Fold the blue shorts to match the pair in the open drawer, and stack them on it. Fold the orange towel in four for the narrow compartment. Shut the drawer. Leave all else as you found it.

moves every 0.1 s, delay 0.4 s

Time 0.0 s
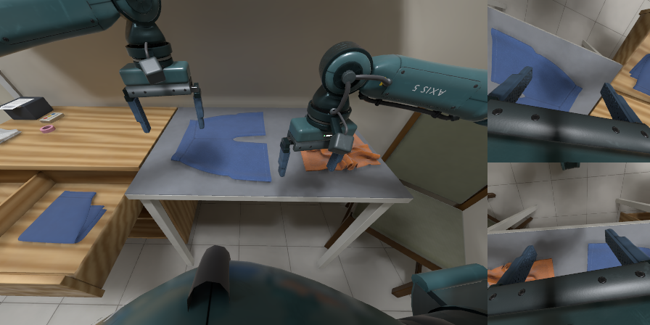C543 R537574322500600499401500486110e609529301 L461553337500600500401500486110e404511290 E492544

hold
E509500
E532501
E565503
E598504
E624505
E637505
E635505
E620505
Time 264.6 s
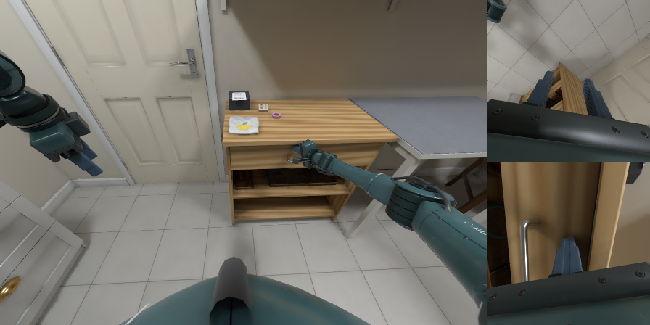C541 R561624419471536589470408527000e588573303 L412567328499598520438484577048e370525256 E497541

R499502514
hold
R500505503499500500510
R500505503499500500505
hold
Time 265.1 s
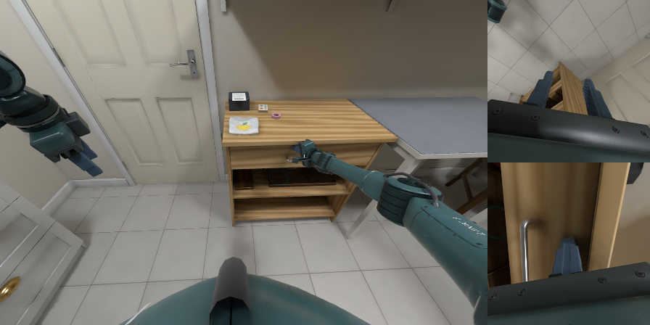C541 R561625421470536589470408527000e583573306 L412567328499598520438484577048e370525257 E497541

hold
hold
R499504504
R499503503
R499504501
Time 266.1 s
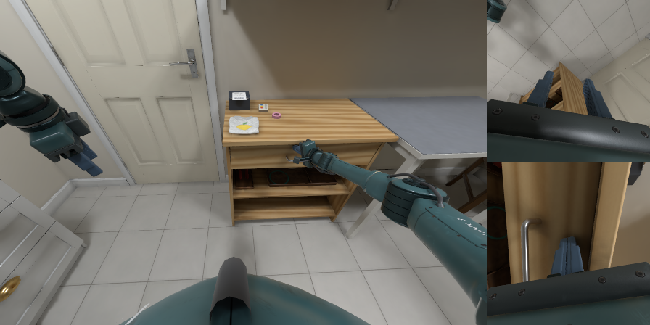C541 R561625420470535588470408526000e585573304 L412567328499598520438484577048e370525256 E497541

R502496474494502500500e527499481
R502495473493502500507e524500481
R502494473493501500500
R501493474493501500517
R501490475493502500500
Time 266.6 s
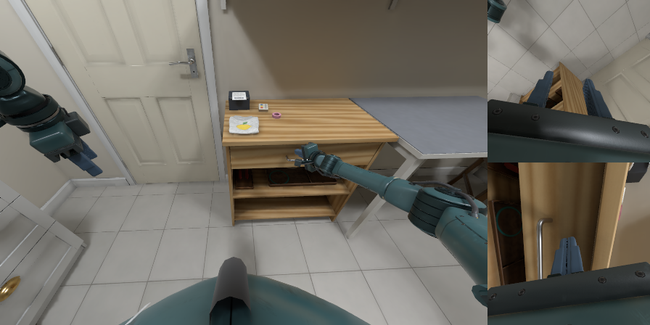C541 R562625411473541587471410534000e598572297 L412567328499598520438484577048e370525255 E497541

R500487476492502500536
R500485476492502500500
R499485476491502500540
R499484477491502500540
R499483477491502500540
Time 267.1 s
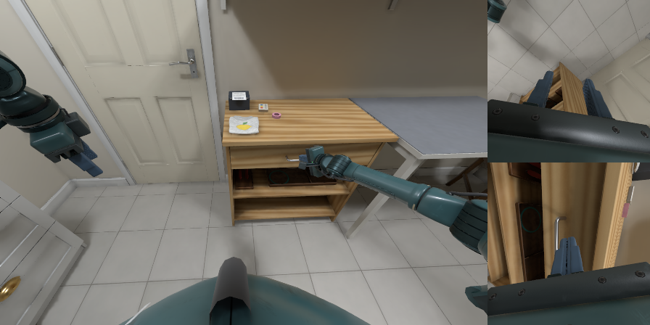C541 R563621396476552582472416546000e610570288 L412568328499598519438484577048e370525255 E497541

R499484477492502499535
R499484477492502499539
R499484478492502500500
R499483478493502500532
R499483478493502500500
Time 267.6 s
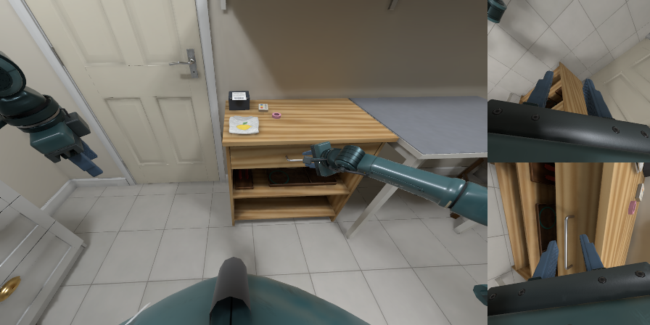C541 R562612383479565573474424560040e617561284 L412568328499598519438484577048e370525255 E497541

R499483478493503500525
R499484479493503499500
R498484480493502499514
R498486483494501500500
R499488487495501500500
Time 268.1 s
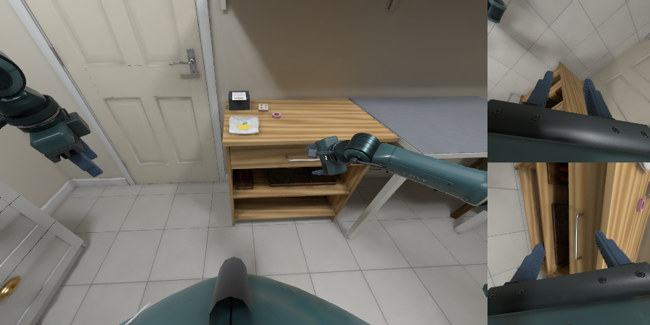C541 R562603371482575564476434571085e622555280 L412568328499598519438484577048e370525255 E497541

R499491490496501500500
R499494494498501500500
R500498497
hold
hold
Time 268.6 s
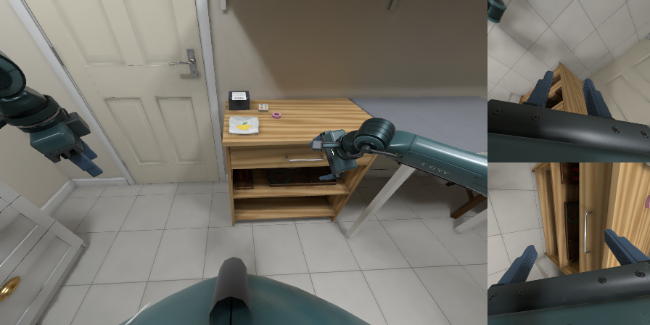C541 R561595361485582556478443579108e624551278 L412568328499598520438484577048e370525256 E497541

hold
hold
hold
hold
hold
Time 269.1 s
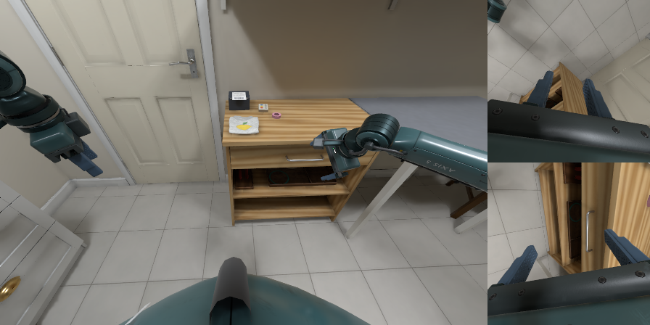C541 R561593359486583554479444580108e624551278 L412568328499598520438484577048e370525255 E497541

hold
hold
hold
hold
hold
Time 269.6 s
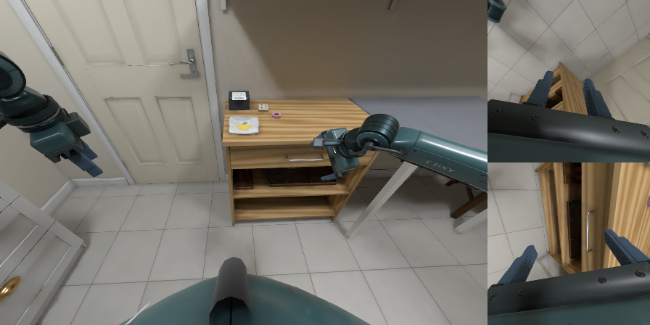C541 R561593359486583554479444580108e624551278 L412568328499598520438484577048e370525255 E497541

done
